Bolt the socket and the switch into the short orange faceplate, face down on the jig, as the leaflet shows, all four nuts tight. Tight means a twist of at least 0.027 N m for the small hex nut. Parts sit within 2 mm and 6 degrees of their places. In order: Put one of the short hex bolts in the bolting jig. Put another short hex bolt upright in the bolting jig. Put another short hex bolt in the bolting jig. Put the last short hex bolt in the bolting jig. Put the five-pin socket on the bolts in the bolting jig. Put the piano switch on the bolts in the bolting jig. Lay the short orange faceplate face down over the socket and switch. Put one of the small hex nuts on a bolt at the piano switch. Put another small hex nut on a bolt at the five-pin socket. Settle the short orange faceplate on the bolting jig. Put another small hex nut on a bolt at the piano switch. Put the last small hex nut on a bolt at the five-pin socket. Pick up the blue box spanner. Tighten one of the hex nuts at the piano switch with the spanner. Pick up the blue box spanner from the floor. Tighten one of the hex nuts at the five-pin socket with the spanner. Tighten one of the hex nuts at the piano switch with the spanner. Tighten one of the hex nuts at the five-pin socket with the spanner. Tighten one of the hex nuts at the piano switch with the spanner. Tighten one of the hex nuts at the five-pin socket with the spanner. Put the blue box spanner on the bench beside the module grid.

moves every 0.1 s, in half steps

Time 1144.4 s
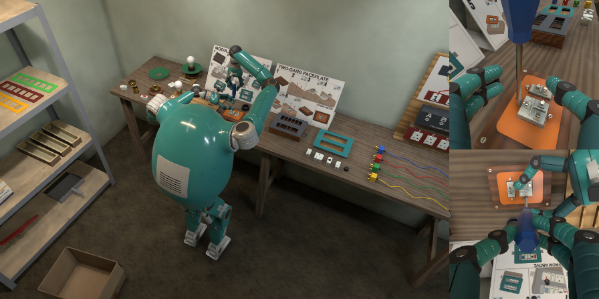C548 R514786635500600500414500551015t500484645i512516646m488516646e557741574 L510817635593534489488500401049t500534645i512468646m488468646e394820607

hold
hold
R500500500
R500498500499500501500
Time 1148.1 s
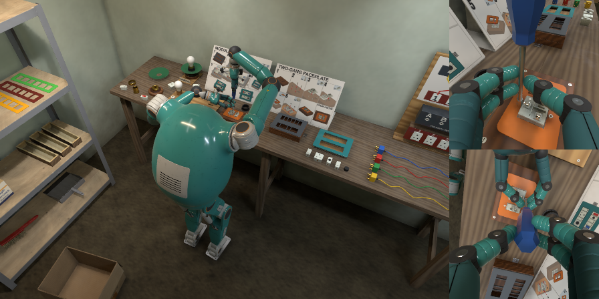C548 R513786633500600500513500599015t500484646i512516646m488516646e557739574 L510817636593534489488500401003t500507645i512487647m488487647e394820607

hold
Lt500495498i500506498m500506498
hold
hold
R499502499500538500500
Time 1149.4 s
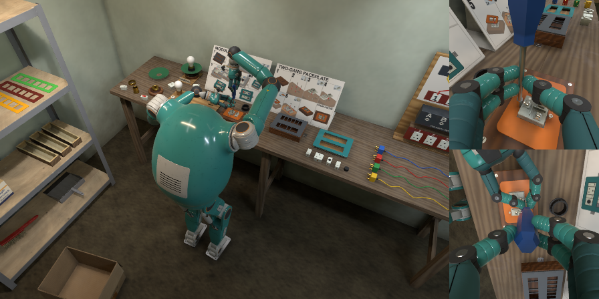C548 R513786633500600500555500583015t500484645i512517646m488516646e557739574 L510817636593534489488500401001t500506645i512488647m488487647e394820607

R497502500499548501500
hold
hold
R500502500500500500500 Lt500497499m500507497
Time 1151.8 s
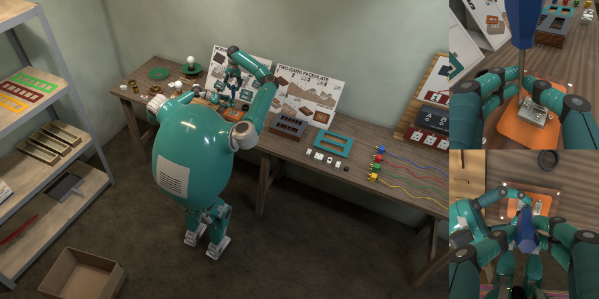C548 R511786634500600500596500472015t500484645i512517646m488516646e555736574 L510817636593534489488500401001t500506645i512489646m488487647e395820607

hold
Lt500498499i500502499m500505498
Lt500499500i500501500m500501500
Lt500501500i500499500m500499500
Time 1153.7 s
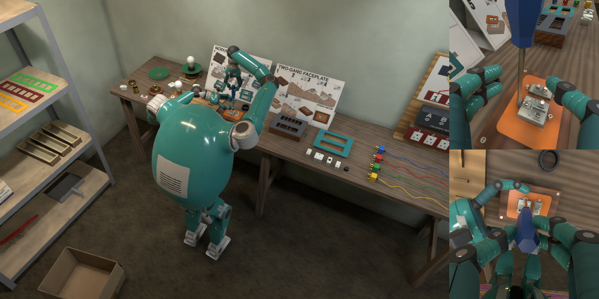C548 R512786634500600500596500473015t500484645i512517646m488516646e555736574 L510817635593534489488500401050t500534646i512467647m488467647e394820607

R500492497500454500500
R501498496500414500500
R504500496500396500500
R504500496500392500500e506500497
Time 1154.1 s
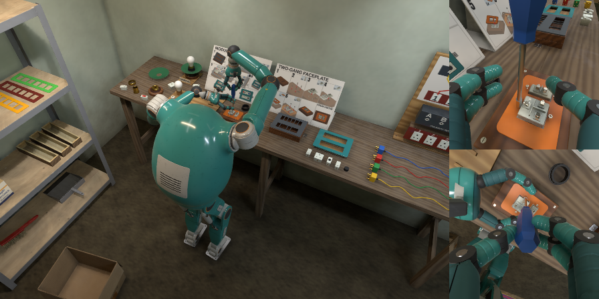C548 R512785634500600500596500526015t500484645i512517646m488516646e556738574 L510817635593534489488500401050t500534646i512467647m488467647e394820607

R503500497500392500500
R503498497501392499500
R504502498500390497500
R506500500500390497500
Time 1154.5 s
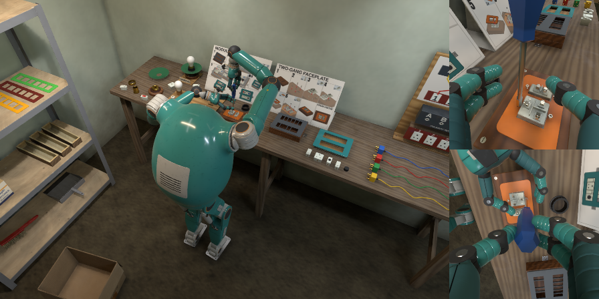C548 R512785633500600501556500583015t500484645i512517646m488516646e557739574 L510817635593534489488500401050t500534646i512467647m488467647e394820606

R504500501499392499500
R506498503500392500500e503502500
R506500503500392500500
R504500504501392499500
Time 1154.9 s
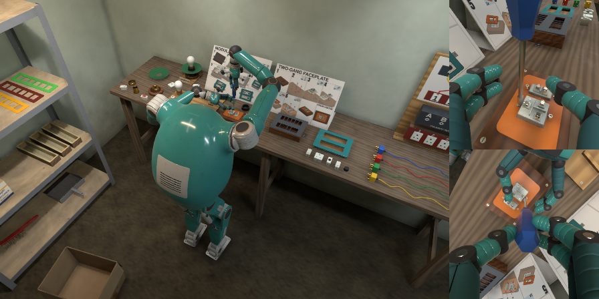C548 R514785633499600500477500597015t500484645i512517646m488516646e558740574 L510817635593534489488500401050t500534646i512467647m488467647e394820607

R502500504501392499500
R502500504499390499500e496500502
R502500504500390497500
R499498504501392499500
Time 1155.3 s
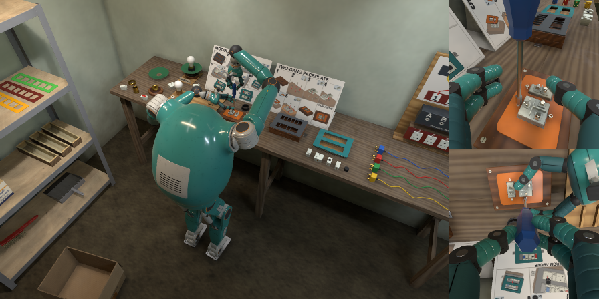C548 R514785635499600500409499541015t500484645i512517646m488516646e557741574 L510817635593534489488500401050t500534646i512467647m488467647e394820607

R497500506500392500500
R497500506500392497500
R496500504500392497500e493496502
R497500503500392500500
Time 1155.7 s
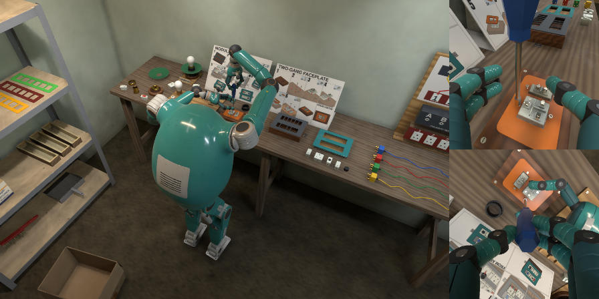C548 R514785636500600500407500462015t500484645i512517646m488516646e555741575 L510817636593534489488500401050t500534646i512467647m488467647e394820607

R496500502500390500500
R496500502501390499500
R494498500501392499500
R494500500500392497500e494496500
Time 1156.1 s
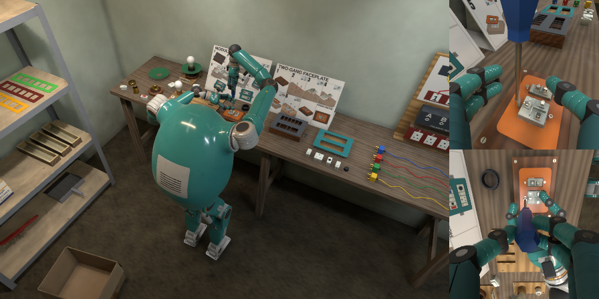C548 R513785636499600500464500407015t500484645i512517646m488516646e555742576 L510817635593534489488500401050t500534646i512467647m488467647e394820607

R496500499500392497500
R496498499500398500500
R497502497500436500500
hold
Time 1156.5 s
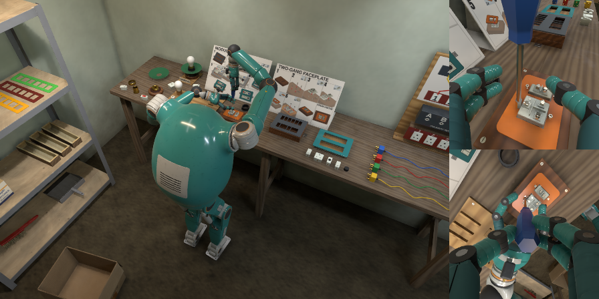C548 R512785636499600500531500405015t500484645i512517646m488516646e554743576 L510817635593534489488500401050t500534646i512467647m488467647e394820606

hold
hold
R503500500500500500500
R506502500
hold
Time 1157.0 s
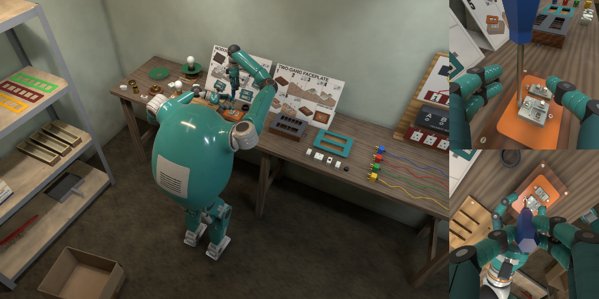C548 R512785635500600500532500405015t500484645i512517646m488516646e554743576 L510817635593534489488500401050t500534646i512467647m488467647e394820607

hold
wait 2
R499502499
R499504499
R500504500499504501500
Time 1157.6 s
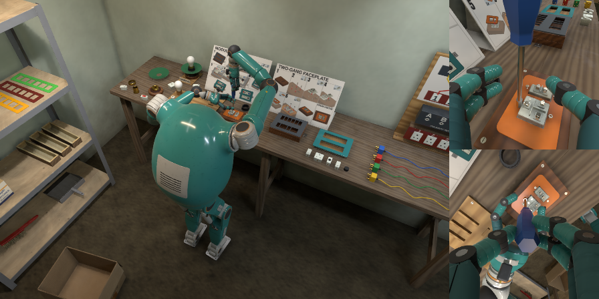C548 R512786635500600500532500405015t500484645i512517646m488516646e555743576 L510817635593534489488500401050t500534646i512467647m488467647e394820607

R501504501499524501500
R501504501500546500500
R503502500500558500500
R501502499500556500500e504494498
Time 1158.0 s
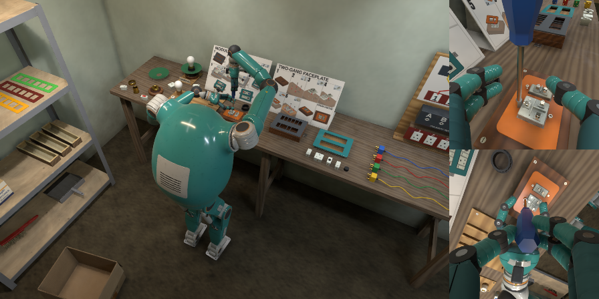C548 R513786635499600500504500400015t500484645i512517646m488516646e555743576 L510817635593534489488500401050t500534646i512467647m488467647e394820606

R501504499500536500500
hold
hold
hold
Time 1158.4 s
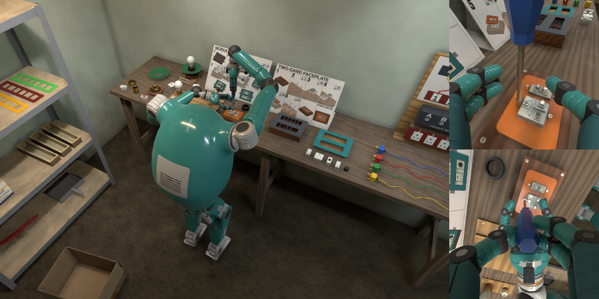C548 R513786635499600500488500401015t500484645i512517646m488516646e555742575 L510817635593534489488500401050t500534646i512467647m488467647e394820607

R501500501
hold
hold
R500502500500508500500
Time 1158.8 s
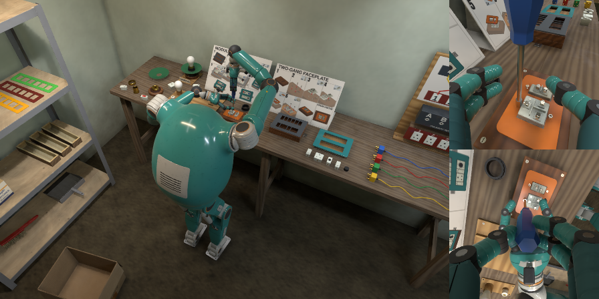C548 R513786635499600500488500401015t500484645i512517646m488516646e555742575 L510817635593534489488500401050t500534646i512467647m488467647e394820607

R500502500500542500500
R501502499499576501500
R501502499499594501500
R503502500500598500500e503496497
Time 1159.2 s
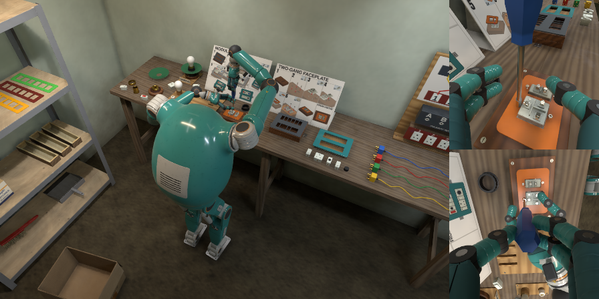C548 R513786635499600500443499418015t500484645i512517646m488516646e555743575 L510817635593534489488500401050t500534646i512467647m488467647e394820607

R503502497500598500500
R503502497499590501500
R501502499500556503500
R500502500500520500500
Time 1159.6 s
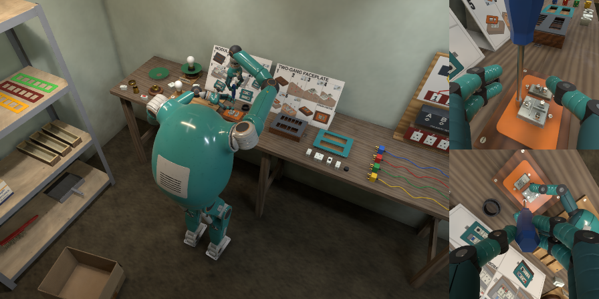C548 R514786635499600500407499464015t500484645i512517646m488516646e556742575 L510817635593534489488500401050t500534646i512467647m488467647e394820607

hold
R500502500500500500500
hold
R501502501500506500500i500489496
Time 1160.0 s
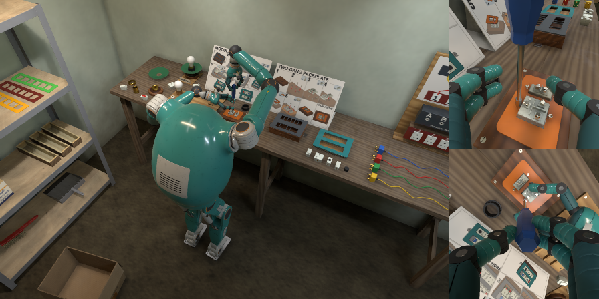C548 R514786635499600500406499467015t500484645i512517646m488516646e556742575 L510817635593534489488500401050t500534646i512467647m488467647e394820607

R500502500500540500500
R500502497500576500500e503494497
R500502497499594501500
R500502497500598503500
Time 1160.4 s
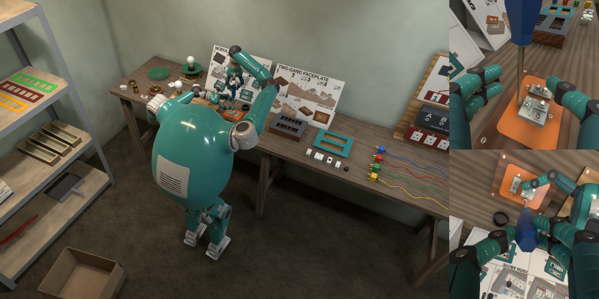C548 R514786634499600500401499513015t500484645i512517646m488516646e557742574 L510817635593534489488500401050t500534646i512467647m488467647e394820607

R500502497501598501500
R500500497500590500500e503492497
R499498499499556501500
R500498500500520500500
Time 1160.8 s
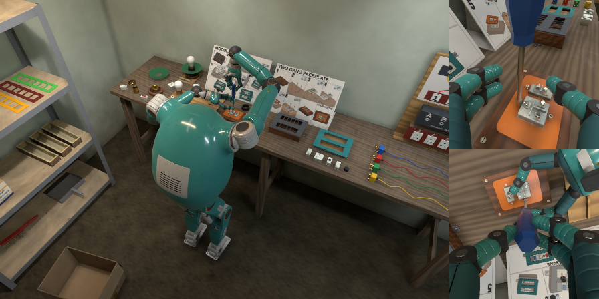C548 R514786634499600500426499568015t500484645i512517646m488516646e557741574 L510817635593534489488500401050t500534646i512467647m488467647e394820606

R500500500
R500500500500500500500
Lt500495500i500504500m500505500
Li500505500m500506500
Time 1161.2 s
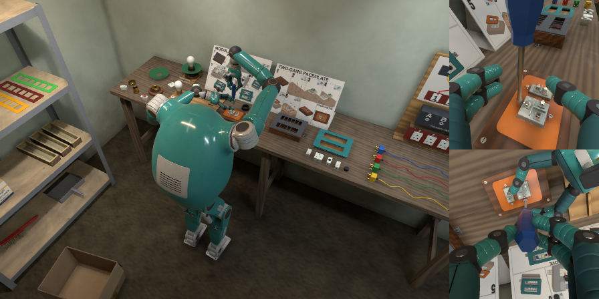C548 R514786634499600500427499569015t500484645i512517646m488516646e557741574 L510817635593534489488500401050t500534646i512467647m488467647e394820606

Lt500495500i500505500m500506500
Lt500494500i500505500m500506500
Lt500494500i500505500m500506500
Lt500494500i500505500m500506500
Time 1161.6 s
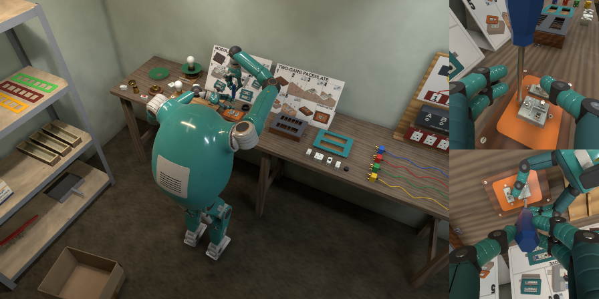C548 R514786634499600500427499569015t500484645i512517646m488516646e557741574 L510817635593534489488500401034t500526646i512474647m488475647e394820606

Lt500494500i500505500m500506500
Lt500494500i500505500m500506500
Lt500494500i500505500m500506500
Lt500494500i500505500m500506500
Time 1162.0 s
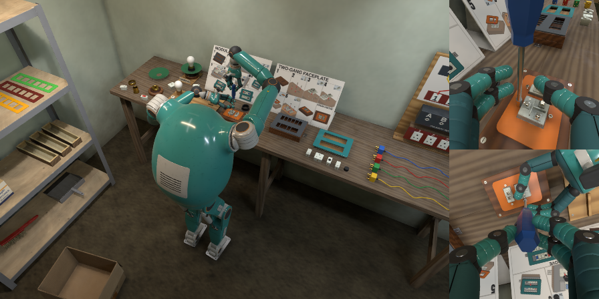C548 R514786634499600500427499569015t500484645i512517646m488516646e557741574 L510817635593534489488500401021t500519646i512480647m488482647e394820606

Lt500494500i500505500m500507500
Lt500494500i500505500m500507499
Lt500494500i500505500m500507499
Lt500494500i500505500m500501499
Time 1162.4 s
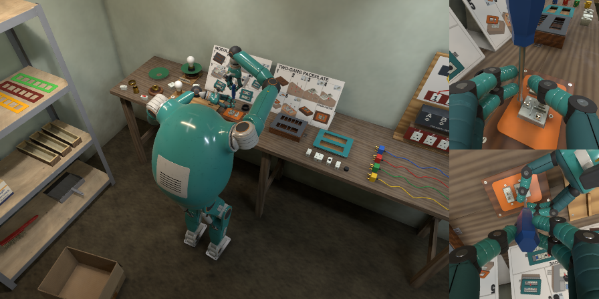C548 R514786634499600500427499569015t500484645i512517646m488516646e557741574 L510817636593534489488500401008t500512646i512485647m488487647e394820606

Lt500494500i500505500
Lt500495500i500505500
Lt500499499i500501499m500502499
Lt500497498i500503498m500505498
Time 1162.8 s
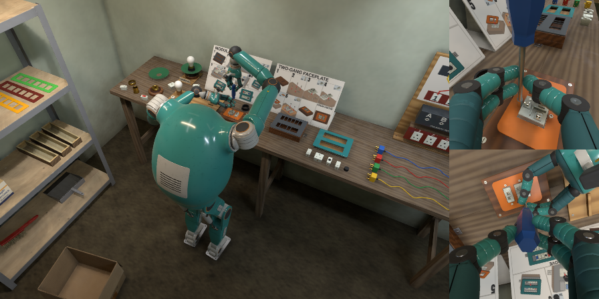C548 R514786634499600500427499569015t500484645i512517646m488516646e557741574 L510817636593534489488500401003t500507646i512488647m488486647e394820606

Lt500495496i500505497m500508497
Lm500507498
Lt500495498
hold
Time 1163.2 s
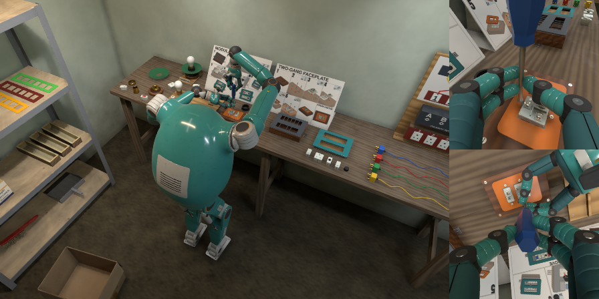C548 R514786634499600500427499569015t500484645i512517646m488516646e557741574 L510817636593534489488500401001t500506645i512489646m488488647e394820607

hold
R499502499500536500500
R499504499500568500500
R499504499500550500500
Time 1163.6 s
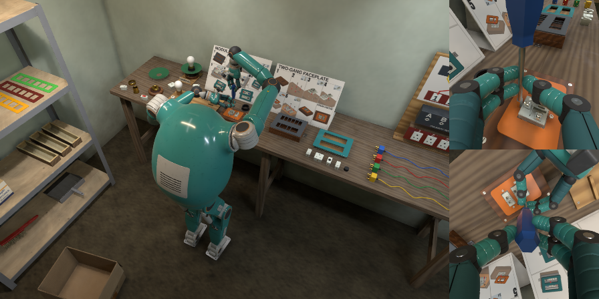C548 R513786634499600501451499587015t500484645i512517646m488516646e557741574 L510817636593534489488500401001t500506645i512488646m488487647e394820607

R500502500499518501500
R500502500
R500502500500500500500
hold
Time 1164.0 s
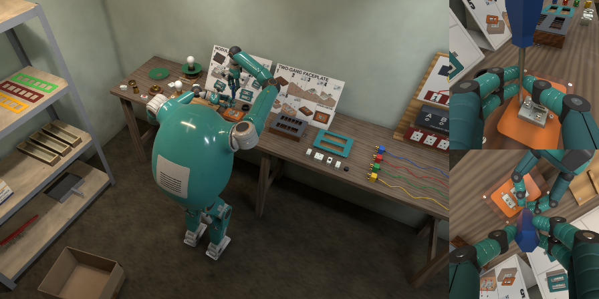C548 R513786634499600500454499589015t500484645i512517646m488516646e557741574 L510817635593534489488500401001t500506645i512488646m488487647e394820607

R500502500500506500500
R500502500500536500500
R499502499500564500500e501492499
R499502499500548500500
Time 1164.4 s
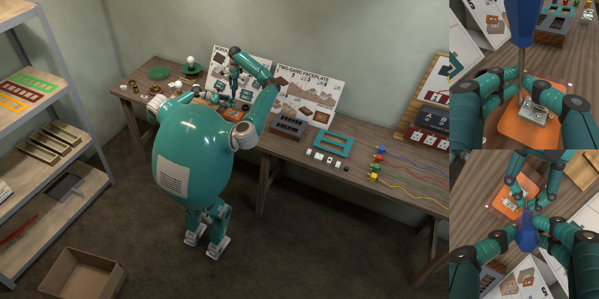C548 R513786634499600501482499598015t500484645i512517646m488516646e557740574 L510817635593534489488500401001t500506645i512488646m488487647e394820607

R500502500500518500500
Lt500497499m500508497
hold
R500502500500506500500
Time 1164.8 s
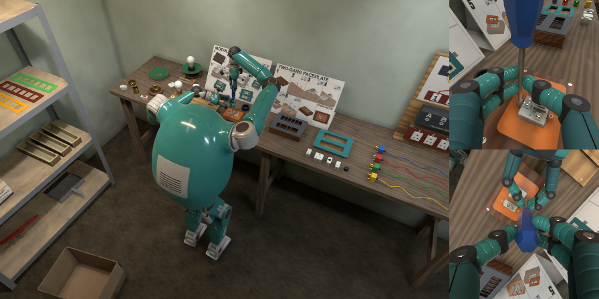C548 R513786634499600501486499599015t500484645i512517646m488516646e557740574 L510817636593534489488500401001t500506645i512488646m488487647e394820607

R500502500499538501500
R499502499499564501500
R499502499500548500500
R500502500
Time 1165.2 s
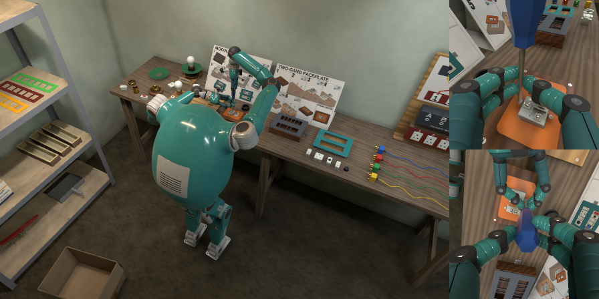C548 R513786633499600501518499598015t500484645i512517646m488516646e557740574 L510817635593534489488500401001t500506645i512489646m488487647e395820607

hold
hold
R500502500500536500500
R499502501499568501500
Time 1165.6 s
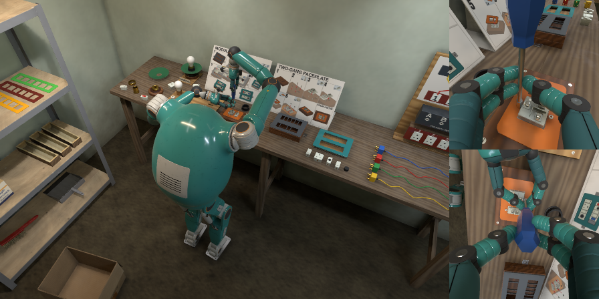C548 R513786634499600501535499594015t500484645i512517646m488516646e557740574 L510817635593534489488500401001t500506645i512489646m488487647e395820607

R499502501499550501500
R500502500500518500500 Lt500497499i500504499m500509496
hold
hold
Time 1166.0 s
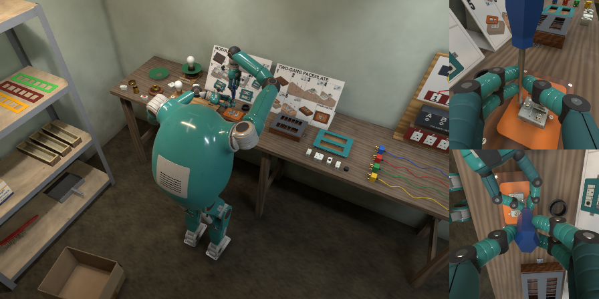C548 R512786634499600501549500587015t500484645i512517646m488516646e557740574 L510817636593534489488500401001t500506645i512489646m488487647e395820607

R500502500500536500500e499490499
R499502501500566500500
R499502501500550500500
hold
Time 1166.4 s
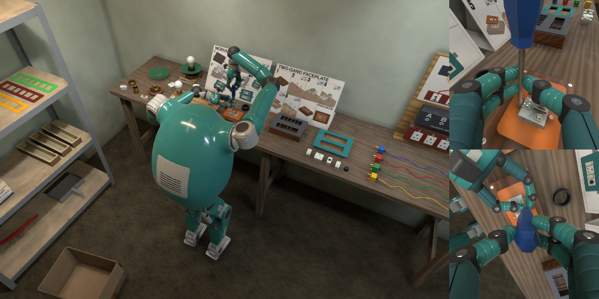C548 R512786634500600501574500567015t500484645i512517646m488516646e556739574 L510817636593534489488500401001t500506645i512490647m488487647e395820607

hold
R500502500500500500500
hold
R500502500500506500500
R500502500499536501500
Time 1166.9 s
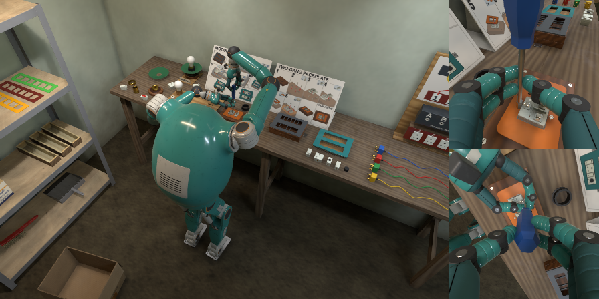C548 R512786634500600501576500565015t500484645i512517646m488516646e556739574 L511817636593534489488500401001t500506645i512490647m488487647e395820607

R499502501499562501500
R499502501500548500500
hold
hold
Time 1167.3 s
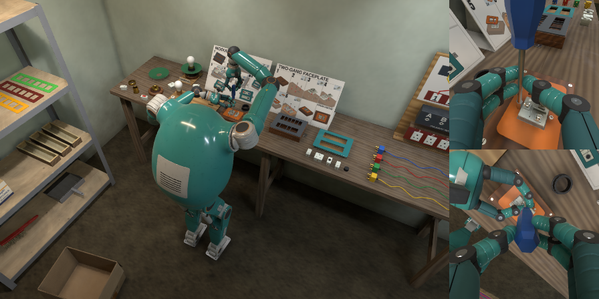C548 R512786634500600501592500538015t500484645i512517646m488516646e556739574 L511817636593534489488500401000t500506645i512490647m488487647e395820607

hold
R500502500500536500500
R499502501499568501500e497492500
R499502501499550501500
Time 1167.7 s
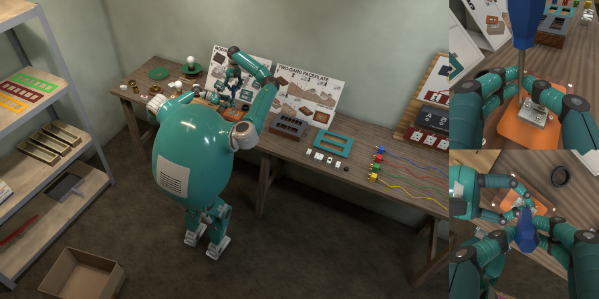C548 R512786634500600500599500514015t500484645i512516646m488516646e556738574 L511817635593534489488500401000t500506645i512490646m488487647e395820607

R501502501500518500500
Lt500498499i500502499m500510496
hold
R500502500500506500500
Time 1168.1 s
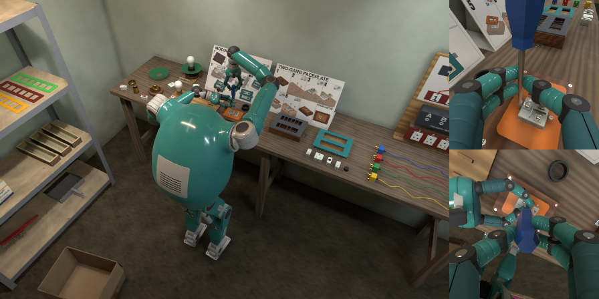C548 R512786634500600500600500506015t500484645i512516646m488516646e556737574 L511817635593534489488500401000t500506645i512490646m488487647e395820607

R501502501500536500500
R501502501500562500500
R501502501500548500500
R500502500
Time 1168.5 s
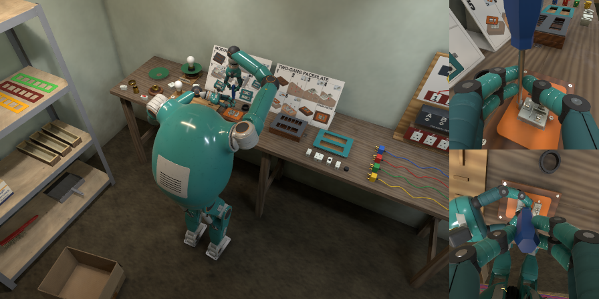C548 R512786635500600500597500477015t500484645i512516646m488516646e555737574 L511817636593534489488500401000t500506645i512490646m488487647e395820607

hold
hold
Lm500507497
Lt500499500i500501500m500502499
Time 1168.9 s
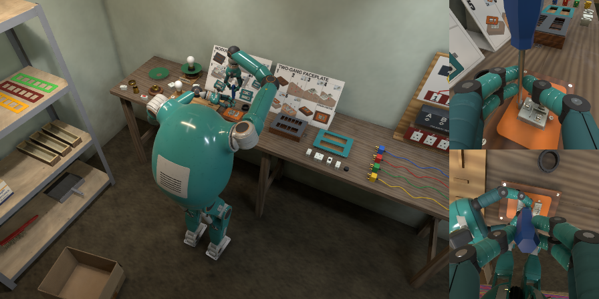C548 R512786635500600500596500473015t500484645i512516646m488516646e555737574 L511817635593534489488500401000t500506645i512490646m488487647e395820607

Lt500501500i500499500m500499500
Lt500502500i500498500m500498500
Lt500504500i500496500m500497500
Lt500505500i500496500m500496500
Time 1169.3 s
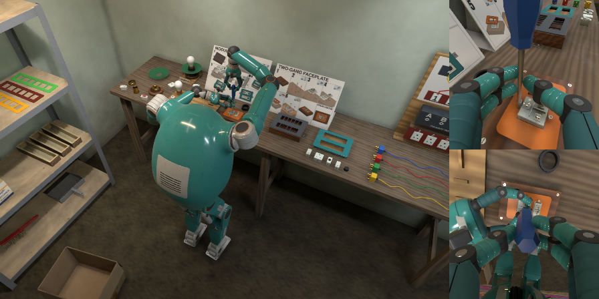C548 R512786634500600500596500473015t500484645i512516646m488516646e555737574 L510817635593534489488500401005t500508645i512487647m488484647e394820607

Lt500515500i500488499m500489499
Lt500522500i500481499m500482499
Lt500521501i500483500
Lt500514500m500491500
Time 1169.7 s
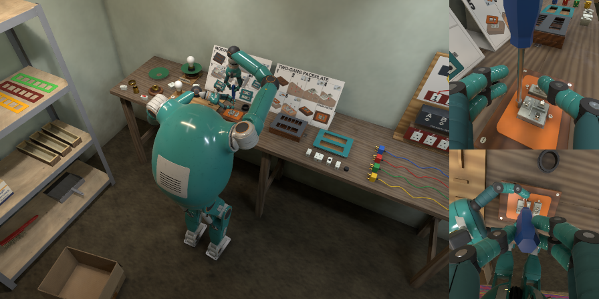C548 R512786635500600500596500473015t500484645i512517646m488516646e555737574 L510817635593534489488500401040t500528645i512472646m488469647e394820607

hold
hold
hold
hold
R500500500
